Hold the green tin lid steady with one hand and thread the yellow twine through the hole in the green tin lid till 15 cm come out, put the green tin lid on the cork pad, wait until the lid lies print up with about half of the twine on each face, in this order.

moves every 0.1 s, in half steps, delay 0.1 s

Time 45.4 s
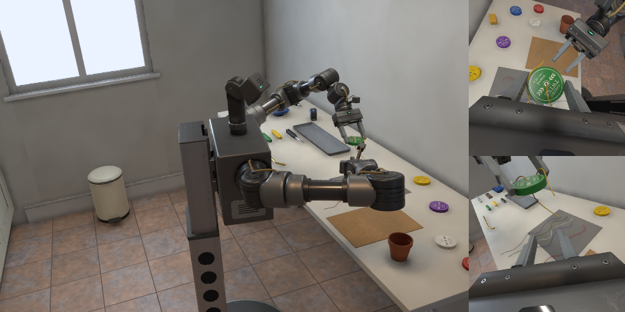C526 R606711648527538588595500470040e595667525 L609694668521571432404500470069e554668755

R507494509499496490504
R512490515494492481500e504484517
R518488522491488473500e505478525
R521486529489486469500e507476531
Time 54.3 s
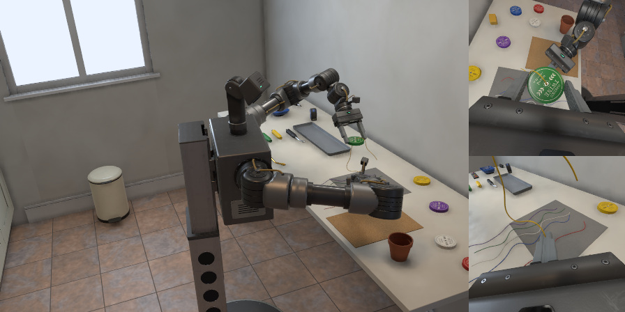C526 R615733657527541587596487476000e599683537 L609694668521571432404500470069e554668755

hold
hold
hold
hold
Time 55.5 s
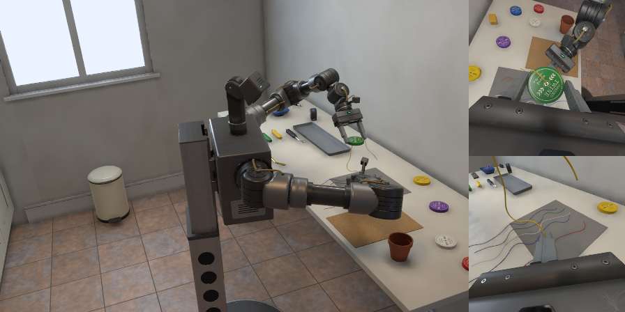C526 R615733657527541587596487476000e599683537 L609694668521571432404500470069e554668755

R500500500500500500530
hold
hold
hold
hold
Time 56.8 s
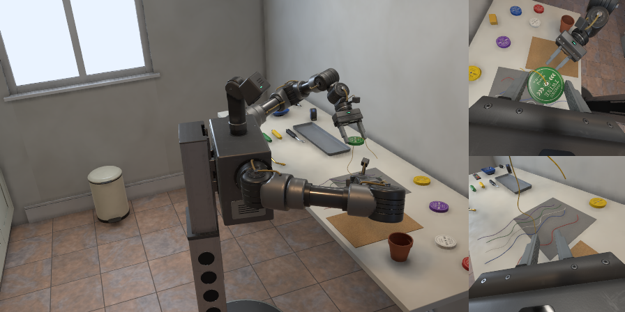C526 R611726639529544585596490473030e592673517 L610694668521570432404500470069e554668755

R483464383488516515500e444430409 L515502476500494500500
R483464381488516517503e434430408 L524504464500490500500
R483464381488516515500 L534506451500486500500
R483462379488518515505 L541508440500484500500
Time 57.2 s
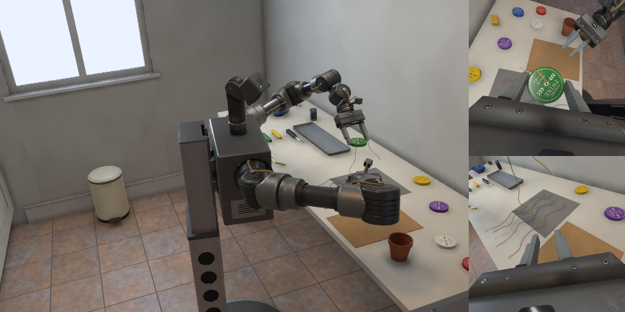C526 R607719617533552579593497463033e580661499 L613694663524570433406500466069e559668750

R485456384486522515500 L546508433500482500500
R487450384484524514500 L550508427500480500500
R489444386483526512500e412444444 L550508427500478500500
R491442386481526512504e413450450 L550508427500478498500
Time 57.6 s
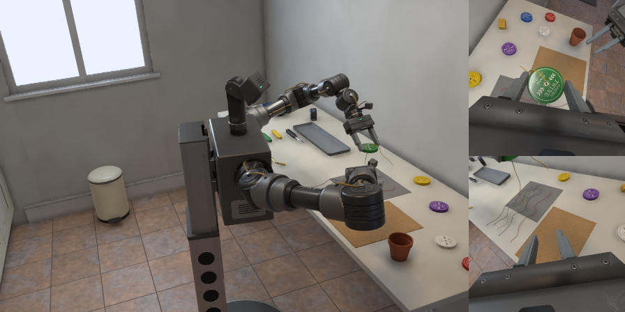C526 R604710594539561569587501451036e563652485 L622696650532571437411499455069e568667738

R488444390483526512500e418462459 L550506427500480498500
R490446396483524512500e426472463 L553508425500480498500
R492456415485520510500 L553508425500478500500
R495468437489516507500 L553508425500478500500
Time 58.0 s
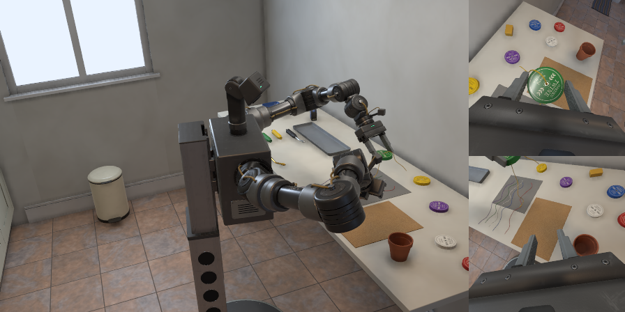C526 R602699573544571555578501437040e548647477 L632698635540571442418500443069e576666724

R498482464494510503500 L552506427500478498500
L552508427500480498500
L552508427500480498500
R500500500 L552508429500480500500
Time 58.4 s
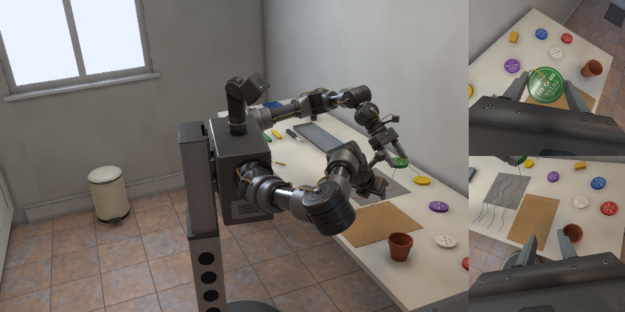C526 R602696567545574550574500433040e546646476 L642699621548571448426500432069e581665707

L546508433500480500500
L537508440500482498500
L525510455500484498500
L516512468500488498500
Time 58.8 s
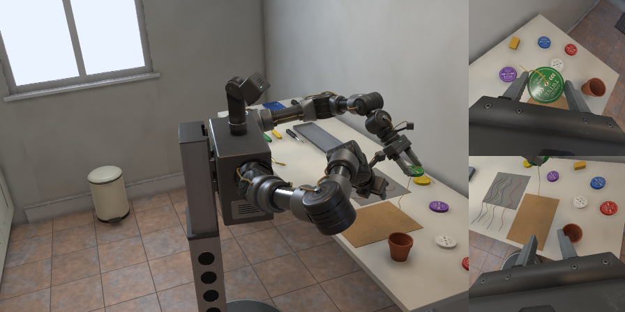C526 R602696567545574550574500433040e546646476 L650701610553571454434500425069e583663693

L504514480
L493516491
L484516498500498500500
L480516502
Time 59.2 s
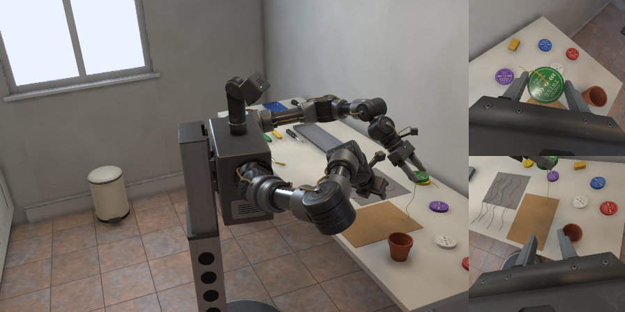C526 R602696567545574550574500433040e546646476 L651704605556571457438500421069e583665688

L479516504
L479518504
L479518504
L479518504
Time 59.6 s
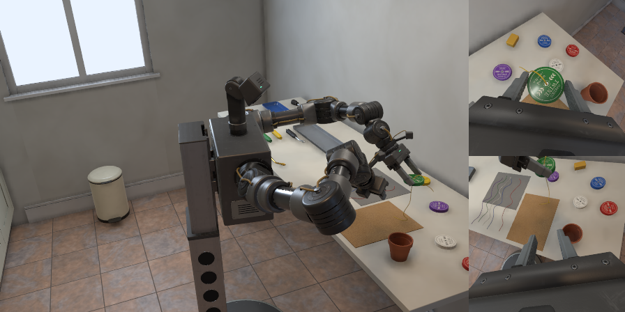C526 R602696567545574550574500433040e546646476 L647708605556571457439500421069e584668690

L479516504
L479518504
L479518504
L479518504
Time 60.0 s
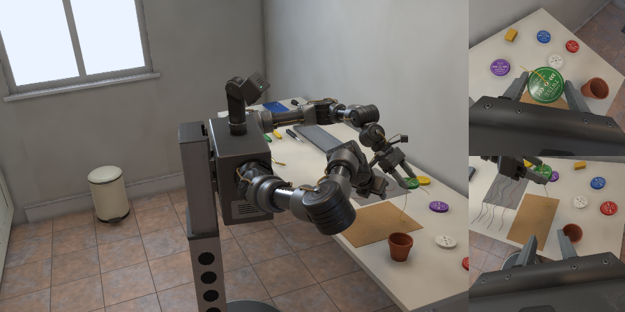C526 R602696567545574550574500433040e546646476 L644710606556571457439500421069e584669692

L479516504
L480518502
L480518502
L480518502
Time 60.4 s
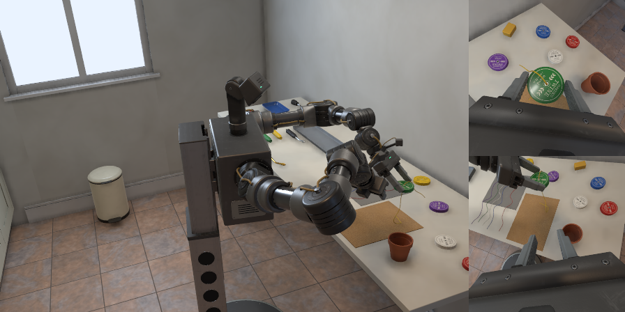C526 R602696567545574550574500433040e546646476 L639714606556571457439500421069e584673695

L479516504
L479516504
L479516504
L480518502
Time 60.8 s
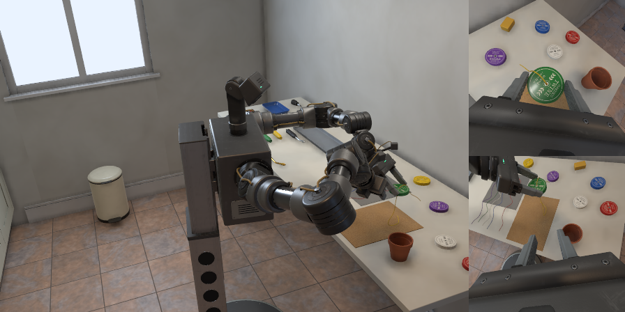C526 R602696567545574550574500433040e546646476 L635718607556571457439500421069e584675696

L480518502
L479518504
L477518503
L479518504
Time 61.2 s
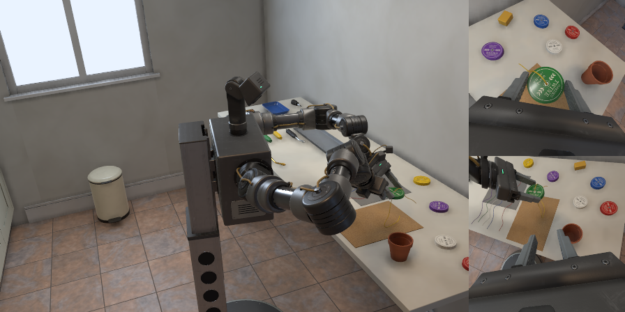C526 R602696567545574550574500433040e546646476 L631721607556571457439500421069e583677698

L477522503
L477524503
L477528503
L475528503
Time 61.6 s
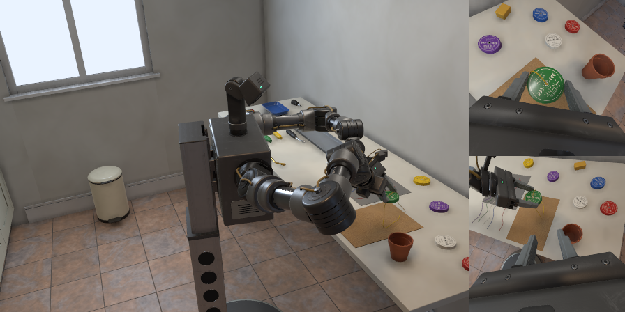C526 R602696567545574550574500433040e546646476 L627726608556571457439500421069e583681699

L475530503
L475530503
L475532503
L475532503
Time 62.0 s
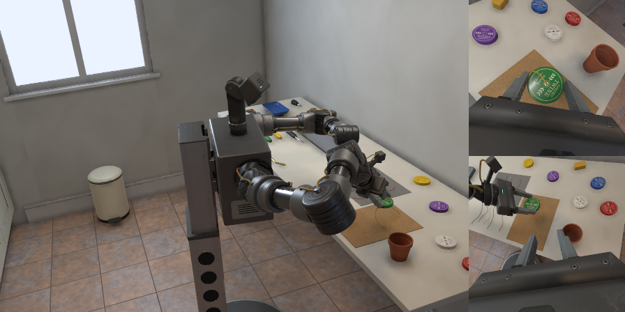C526 R602696567545574550574500433040e546646476 L622731609556571457439500421069e583685700

L475532503
L475530503
L475532503
L475532503
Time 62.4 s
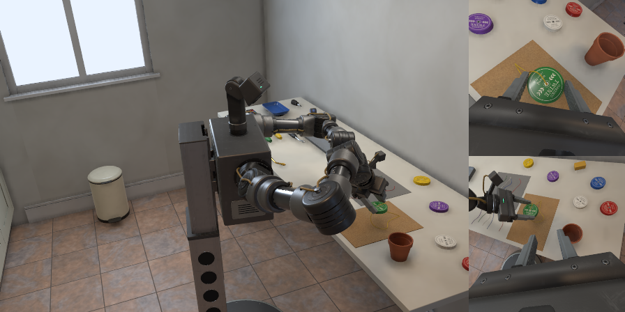C526 R602696567545574550574500433040e546646476 L618738609556571457439500421069e582690701

L477530503
L475530503
L479530504
L479530504
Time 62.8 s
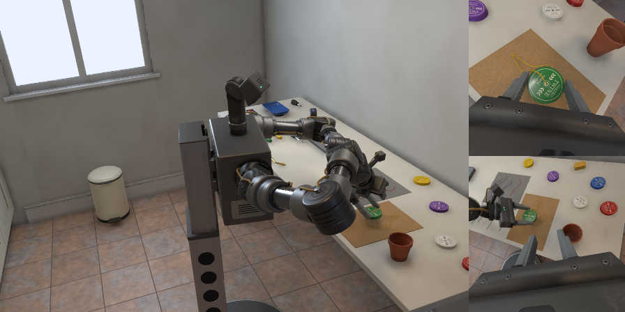C526 R602696567545574550574500433040e546646476 L613744610556571457439500421069e581694702

L486528502
L488524503
L492520501
L494516501
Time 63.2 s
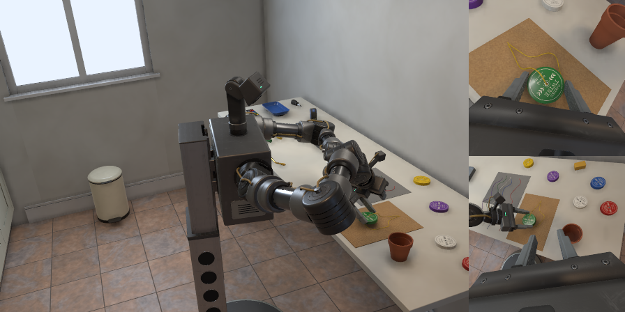C526 R602696567545574550574500433040e546646476 L610749610556571457439500421069e580698702

L496512500
L498508500
L498504500
L500502500
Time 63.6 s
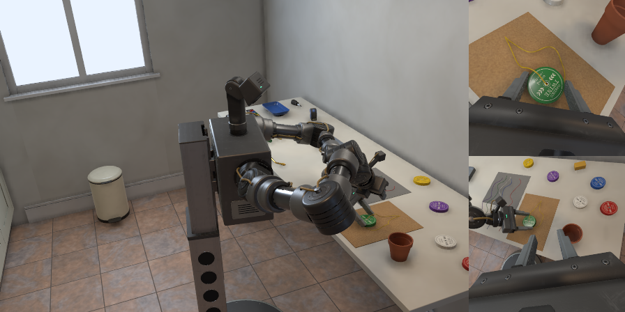C526 R602696567545574550574500433040e546646476 L610751610556571457439500421069e580700703

hold
hold
R506504505498504504497
R513508512495510508500
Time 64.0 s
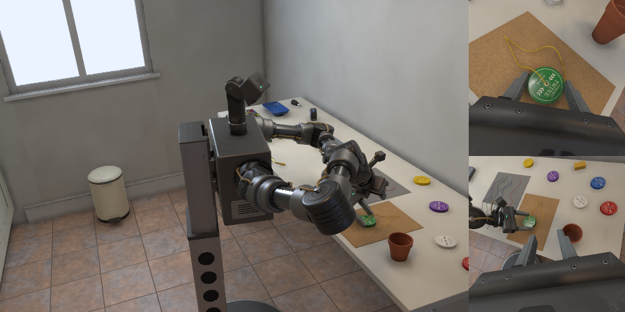C526 R602696567545574550574500433040e546646477 L610751610556571457439500421069e580700703

R526516521493518511500
R537524528492524515496
R542528535490528519500 L500500502
R546530535490530521500e572440593
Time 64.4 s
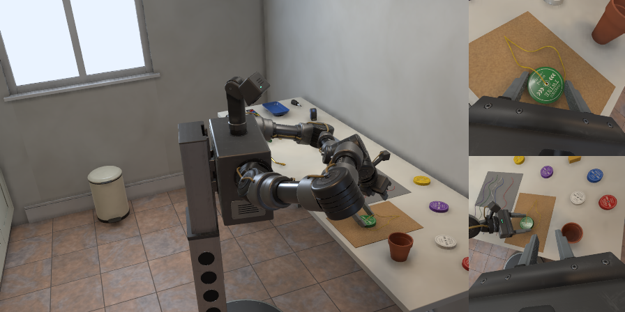C526 R607700571544580541565503424033e557637488 L610751610556571457439500421069e580700703

R546530537487532523500e573444603
R544530535488534521495e569458602
R544530537488532521500e565470604
R544530537490532521500
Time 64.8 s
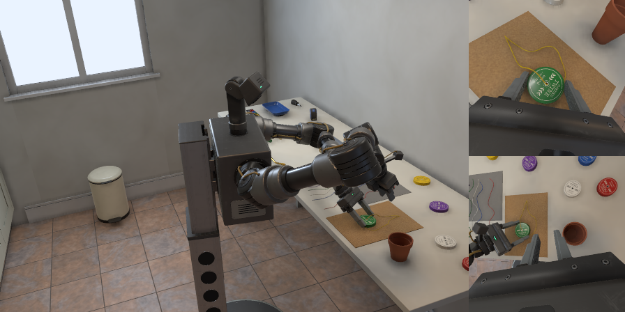C526 R616706578538589525546505412028e571628508 L610751610556571457439500421069e580700703

R544530535490532521500
R544530537488532521495
R542532541487532523500
R537536546489532523500
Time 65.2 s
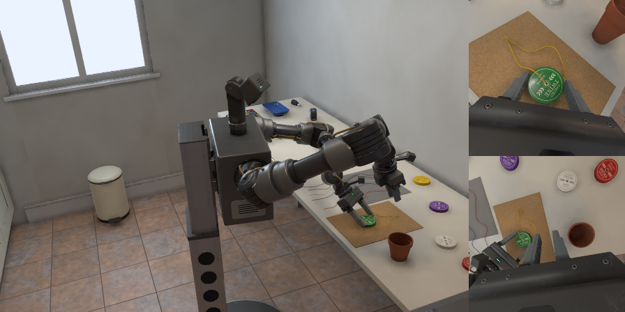C526 R625712585528595510526503404023e581627528 L610751610556571457439500421069e580700703

R530544556494530521500
R521552565496528522495
R514560572499526524500
R509566580499526524500
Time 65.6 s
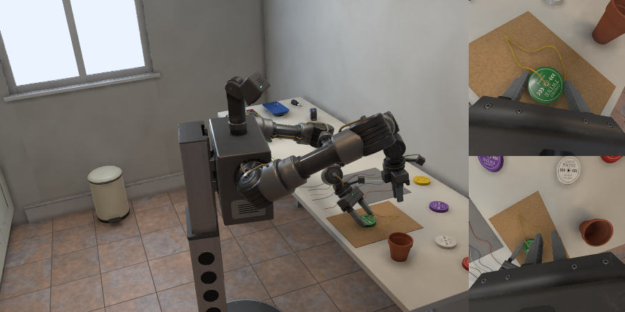C526 R630721597513599502506501400018e590634548 L610751610556571457439500421069e580700703

R507568581501526524500
R505568581502524522500
R500566572502522518500
R495566558500516514497
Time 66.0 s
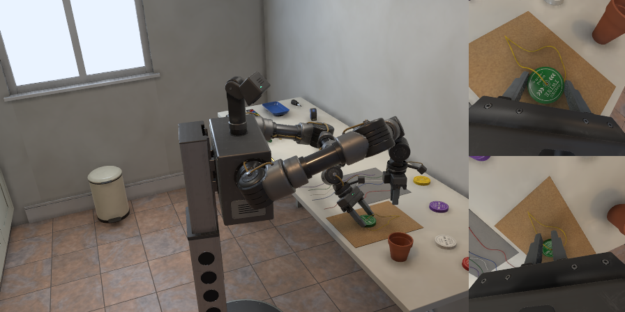C526 R631735612497600501489501401018e595647567 L610751610556571457439500421069e580700703

R488562537499510508497
R483560522500504504497
R485552510502502500497e508530503
R487544505502500500497e506522499
